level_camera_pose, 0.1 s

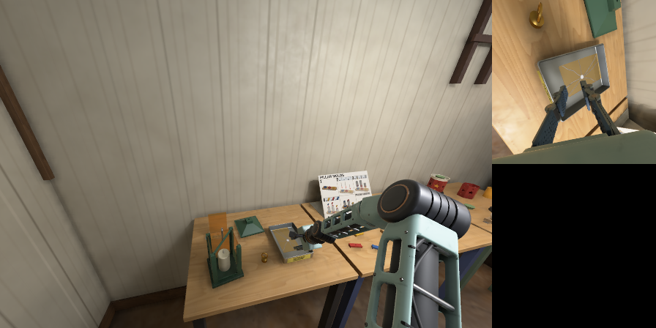R 258 693 634, -12 81 57, -17 -58 79, 33. Base. Camera 784, 0 37 93, 100 0 0
R564673408488581557483442579033 B500500500

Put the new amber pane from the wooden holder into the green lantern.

R564667408487582556483442580033
